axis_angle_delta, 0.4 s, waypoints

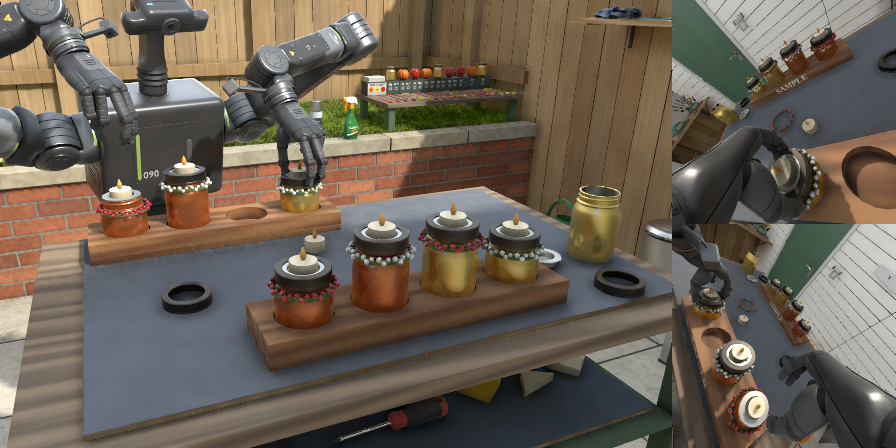R 363 -181 1078, 2 1 -100, 94 34 2, 49, tips 15 14 125, 24 79 126, 6 78 126, -10 40 66, -22 39 59. L 445 137 973, 2 0 -100, -99 -13 -2, 67, tips 14 -7 124, 24 -88 125, 6 -89 125, -10 -42 56, -22 -41 51. Base. Camera 1361 -456 1290, -75 56 -36, 60 80 0

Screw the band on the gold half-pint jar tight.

right position: 0.1 0.1 0.0; rotation: -0.64 0.77 -0.07 0.1; gripper: 4.9; thumb: 0.0 0.0 0.0; index: 0.0 0.0 0.0; middle: 0.0 0.0 0.0; ring: 0.0 0.0 0.0; little: 0.0 0.0 0.0
left position: -0.1 0.0 -0.5; rotation: 0.00 0.00 -1.00 45.1; gripper: 5.2; thumb: 0.4 -3.4 -0.6; index: -0.1 1.7 -0.1; middle: 0.0 1.7 -0.3; ring: 0.0 0.0 0.0; little: 0.1 0.0 0.0
base: 0.0 0.0 0.0
